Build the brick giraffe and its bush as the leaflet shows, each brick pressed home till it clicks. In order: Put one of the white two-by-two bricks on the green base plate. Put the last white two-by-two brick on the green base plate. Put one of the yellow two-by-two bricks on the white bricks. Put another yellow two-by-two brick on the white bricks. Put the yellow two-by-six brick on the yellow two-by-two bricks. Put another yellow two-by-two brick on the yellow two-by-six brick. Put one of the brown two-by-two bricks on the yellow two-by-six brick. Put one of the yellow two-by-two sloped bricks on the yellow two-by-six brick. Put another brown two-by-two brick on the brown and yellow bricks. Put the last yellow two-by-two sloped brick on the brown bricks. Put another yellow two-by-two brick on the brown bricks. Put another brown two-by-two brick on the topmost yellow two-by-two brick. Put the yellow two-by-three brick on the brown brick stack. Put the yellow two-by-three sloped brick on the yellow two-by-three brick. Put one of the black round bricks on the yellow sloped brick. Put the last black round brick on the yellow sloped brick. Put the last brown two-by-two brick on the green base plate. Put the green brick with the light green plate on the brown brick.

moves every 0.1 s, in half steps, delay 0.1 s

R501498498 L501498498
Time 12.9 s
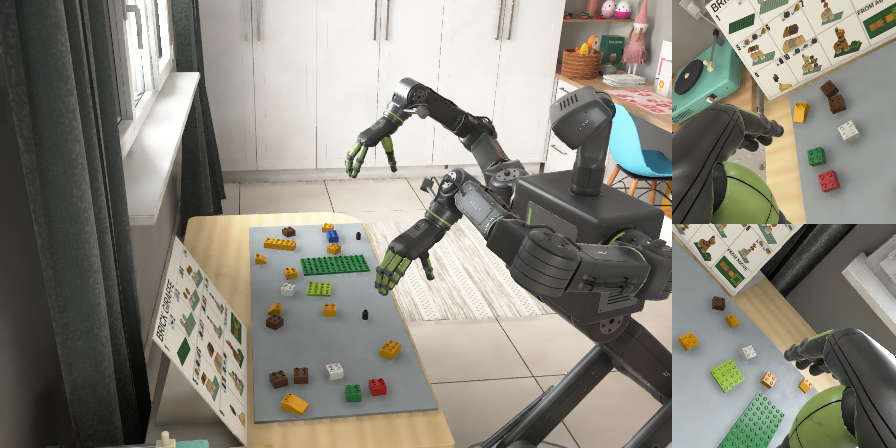C524 R527644665500600501407500464096t515488623i521606624m504606625r487607622l472604602e604633710 L537665555500600501593500537096t515512623i521394624m504394625r487393622l472396602e585623491

hold
Ri501500500r500489501l500498501
Ri502500500m501500500r500458494l502476507
Rm502500500r502436467l506446496
Rr503448447l507438468
Ri501500500r502475456l504461454
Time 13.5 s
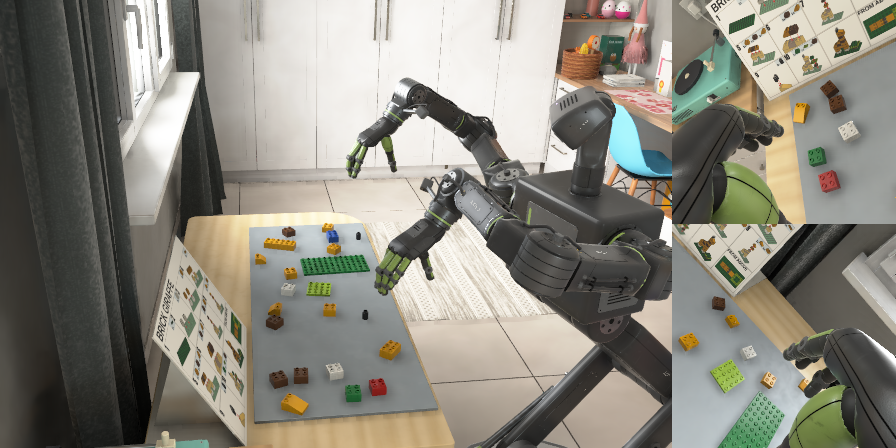C524 R527644665500600500407500464096t515488623i523605624m505606625r488551604l476564606e604633710 L537665555500600501593500537096t515512623i521394624m504394625r487393622l472396602e585623491

Rl502488462
Rl500500484
Rt500501500i500499500m500499500r500501495l501501494
R506496485t500512501i500485501m500488500 L503484488
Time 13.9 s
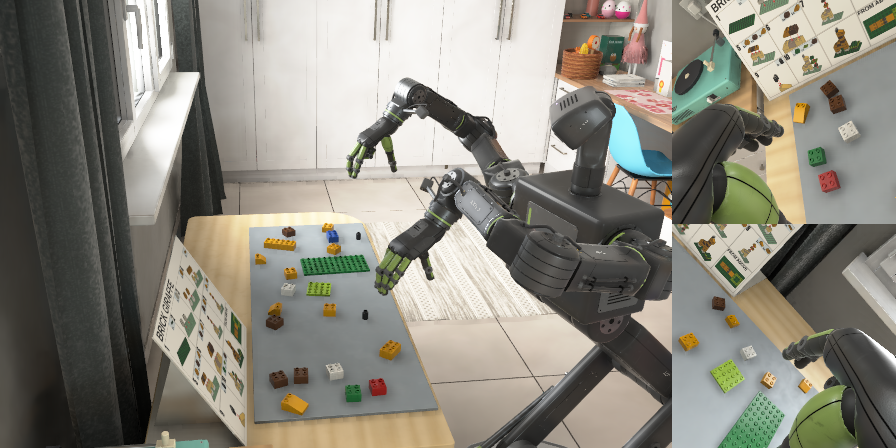C524 R527644665500600500407500464096t515488623i524605624m506606625r490539570l478538561e604633710 L537665555500600501593500537096t515512623i521394624m504394625r487393622l472396602e585623491

R513496469i500485501 L505462475
R518508441t500514501i500487500m500488500 L508450450
R519524416500502500500t500512500i500489500m500488500 L514448425
R514538402t500513500i500489500m501488500 L517456409
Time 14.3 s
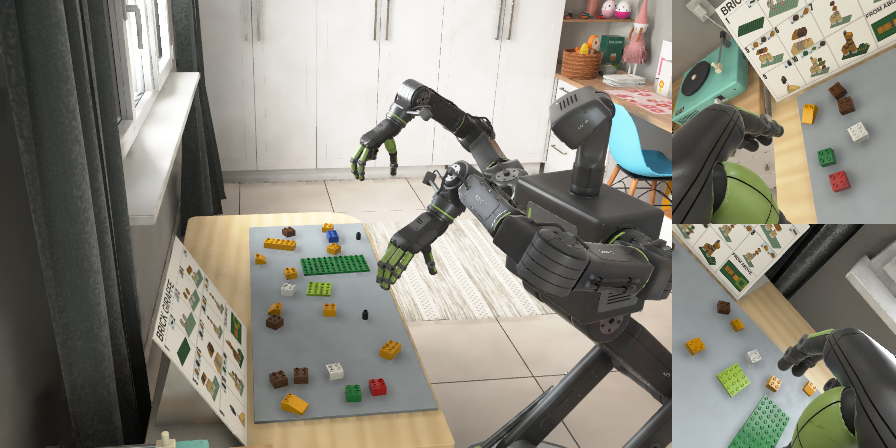C524 R529646656500600501407500464074t515502624i524589625m506593625r490540567l479539559e600633710 L538657547499600501593500537096t515512623i521394624m504394625r487393622l472396602e591621483

R507542400500502500500t500511500i500495500m501488500 L516466405
R500544402t500505500i500495500m500495500 L514478402e562506437
R495546405501502498500t500503500i500498500m500496500e357584454 L515490400e566512440
R493546404t500503500i500496500r500500499 L517504401499500498500e565522444
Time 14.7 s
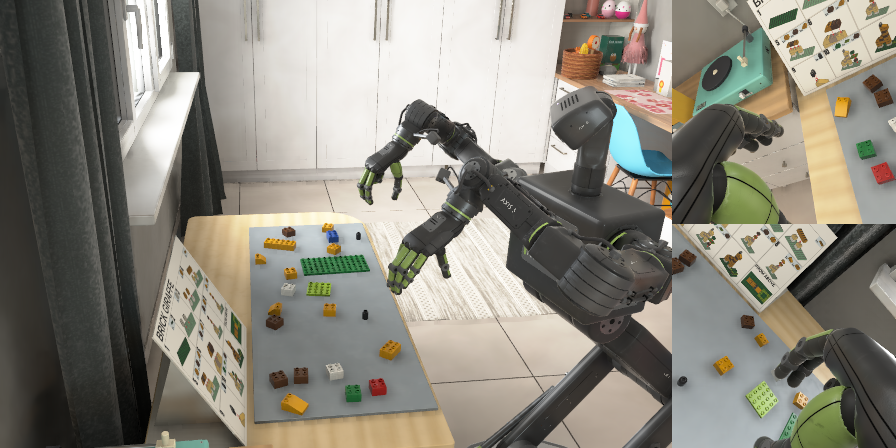C524 R530656635500600501406500466052t515513624i524580625m506581625r490540567l479539559e577644704 L542651526499600501593501537096t515512623i521394624m504394625r487393622l472396602e605622469

R494544400500502500500t501514498i500492499m500493498r500500497l500500498 L516518403e566532446
R494546400t500504500i500497500m500497500r500500499l500499500 L517534409e564538452
R493546402t500497500i500502500m500501500l500500501e419526422 L516548419e561542457
R492546406499502502500r500500501e439504432 L513552441
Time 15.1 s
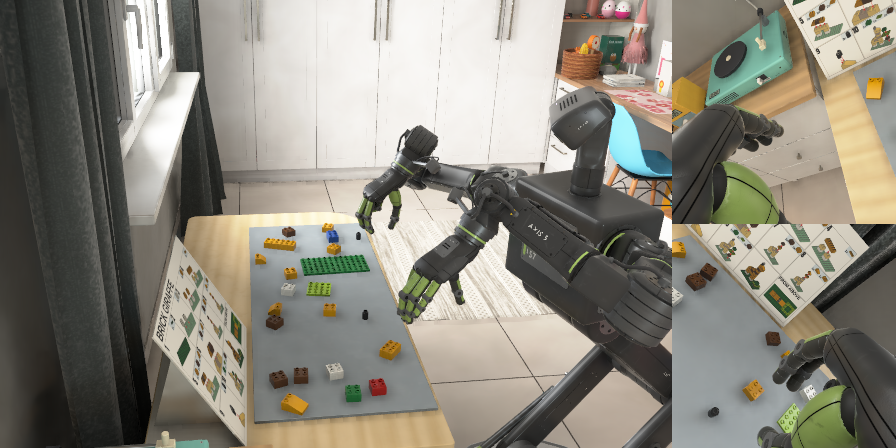C524 R528666613501600500406501467039t516521624i524575625m506576625r490540565l479539559e552656686 L545656506500600500593500537096t515512623i521394624m504394625r487393622l472396602e619630459

R490548407499502502500t500495500e443512425 L510546467
R485552410 L505530489
R480554413500502500500 L501512498
R476556414
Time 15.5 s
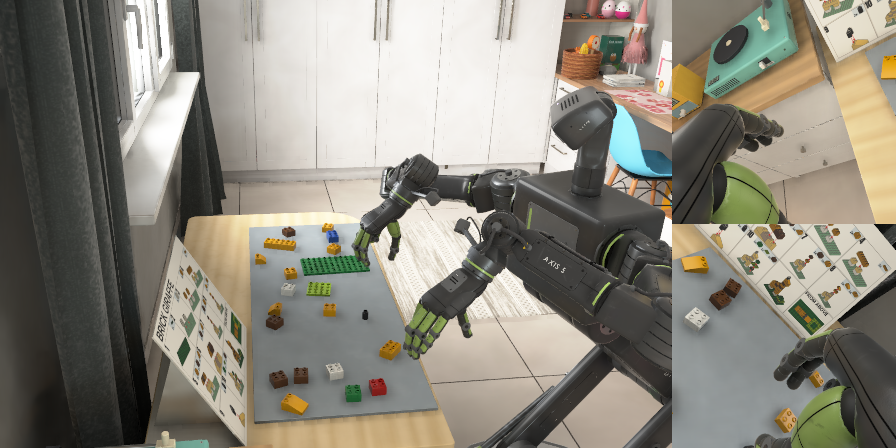C524 R525677593500600501405501468049t515515624i524579625m506579625r490540566l479539560e541661668 L546665499500600500593500537096t515512623i521394624m504394625r487393622l472396602e623635456

R472558417
R468560419498502501500
R462560424
R456564429499502502500
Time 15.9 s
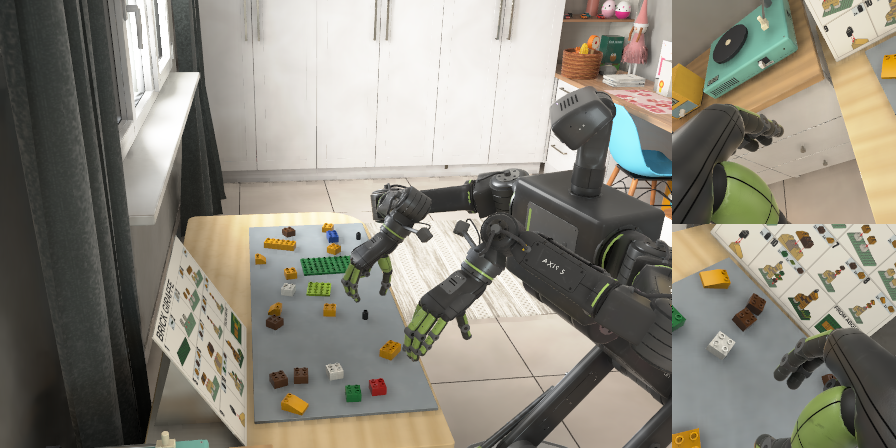C524 R518690574500600500405500470049t515515624i524579625m507579625r490540566l479539560e537669653 L546665499500600500593500537096t515512623i521394624m504394625r487393622l472396602e622634456

R451566433499502502500
R449568441498502499500
R446570449
R456564464
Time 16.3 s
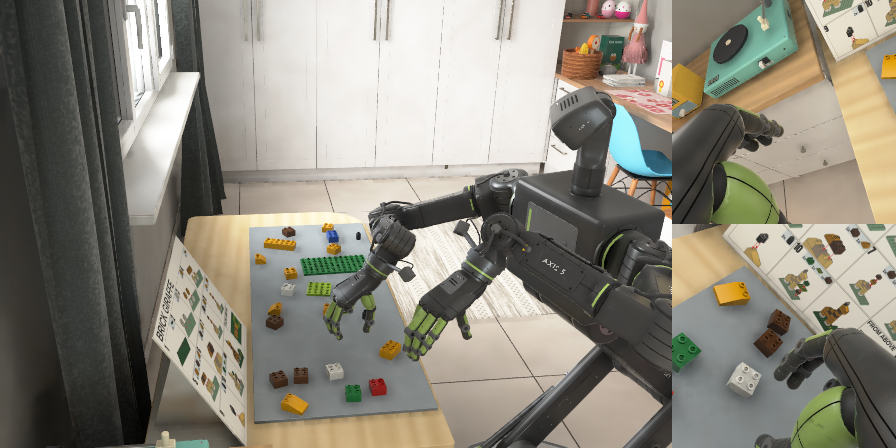C524 R507705560501600501404501471049t515515624i524579625m507579625r490540566l479539560e537675641 L546665499500600500593500537096t515512623i521394624m504394625r487393622l472396602e622634456

R472552481
R485532495
R495514503
hold
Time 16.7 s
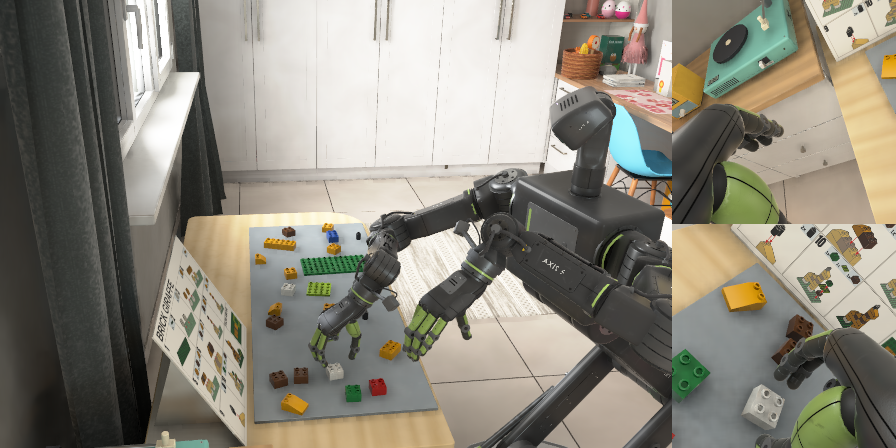C524 R502715556501600501404501471049t515515624i524579625m506579625r490540566l479539560e538678638 L546665499500600500593500537096t515512623i521394624m504394625r487393622l472396602e623634456

R499498502499502502500
hold
R501498502500500500500
hold
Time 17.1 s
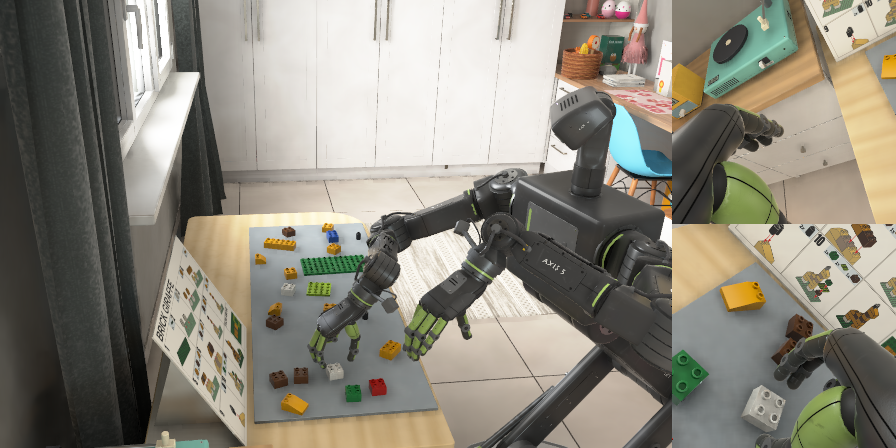C524 R502715556500600500404500471049t515515624i524579625m506579625r490540566l479539560e538678638 L546665499500600500593500537096t515512623i521394624m504394625r487393622l472396602e623634456

hold
L503496503
hold
hold
R500500500
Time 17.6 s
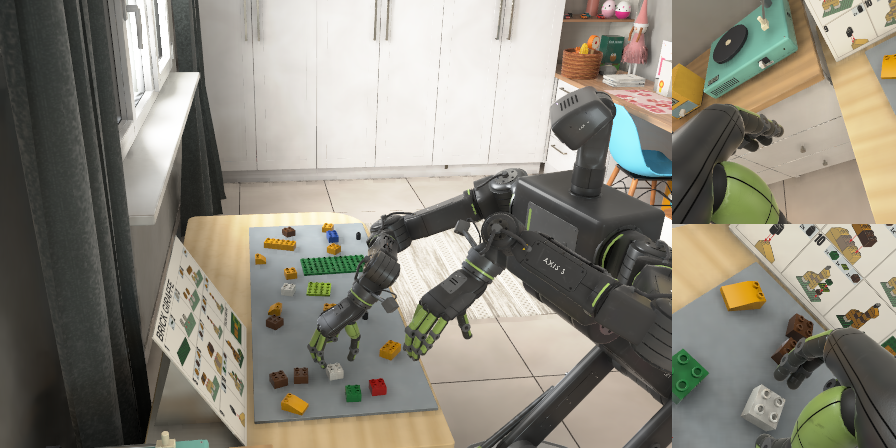C524 R502715556500600500404500471049t515515624i524579625m506579625r490540566l479539560e538678639 L546665499500600500593500537096t515512623i521394624m504394625r487393622l472396602e623634456

R498514499
R497528497t500507500i500494500m500494500
R499524498t500513500i500488500m500488500 L501498502
Ri500488500m500488500
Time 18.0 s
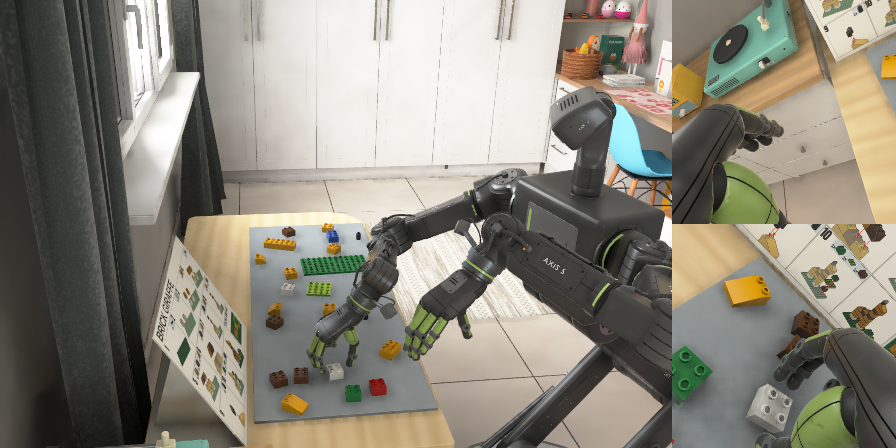C524 R501720555500600501404500471038t515520624i524573625m506574625r490540566l479539560e539680638 L546665499500600500593500537096t515512623i521394624m504394625r487393622l472396602e623634456

Rt500501500i500499500m500499500
R502494501t501509498i499496499m500496499r500501499l500500499
R502482501t502524493i499489497m499490496r500500497l500500497
R501470502t504537485i498481494m499482492l501500497
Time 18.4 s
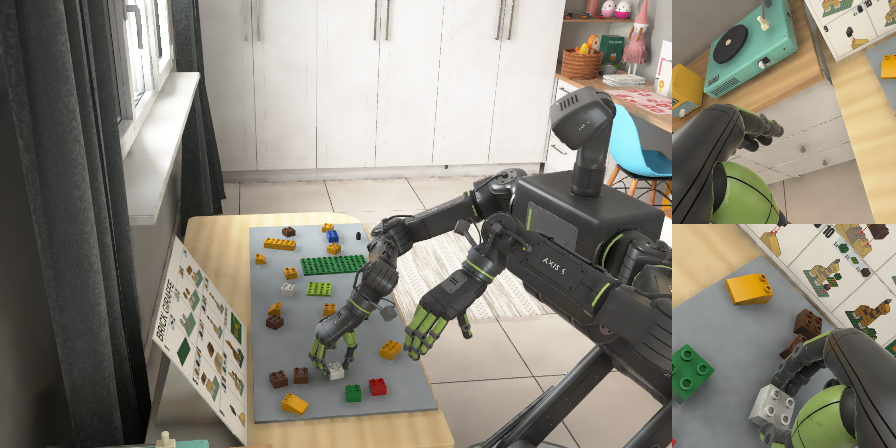C524 R501719555500600500404500471027t515526624i523569625m506569625r490540565l478539559e539680638 L546665499500600500593500537096t515512623i521394624m504394625r487393622l472396602e622634456

R502456509t503534486m499483493r500500497
R502452515t504534486i498481494m499482493r500500497l501501498
R502466513l501500498
Rr500500497l500500498
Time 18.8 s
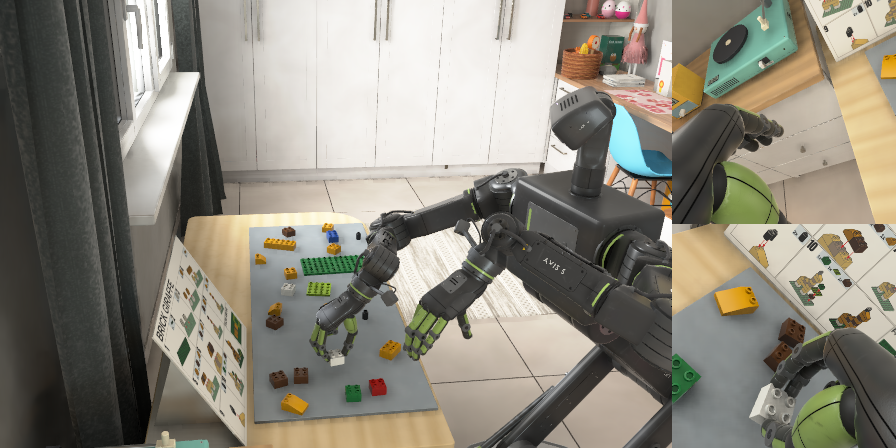C524 R501710557500600500404500471025t515527624i524568625m506568625r490540561l479540556e537677639 L546665499500600500593500537096t515512623i521394624m504394625r487393622l472396602e622634456

Rr500500497l500500498
Rt503532487i498483495m500484494l500500498
Rt503530488m500485494r500501498l500501498
Rt503529489i498484495r500501498l500501498
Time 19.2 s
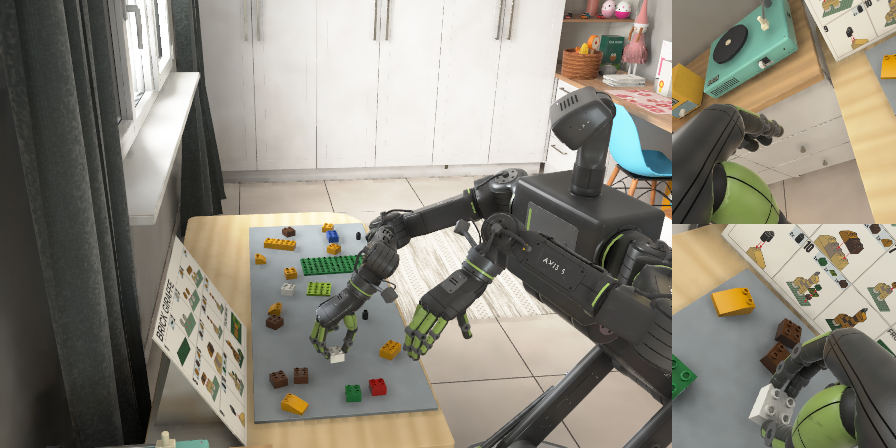C524 R501710557500600500404500471025t515527624i524568625m507568625r490540558l479540553e537677639 L546665499500600500593500537096t515512623i521394624m504394625r487393622l472396602e622634456

Rt502528490m499486495
R504496501t502527490i498485496r500501499
Ri498486496m499487495l500501499
Rt503526491r500502499
Rt503525491
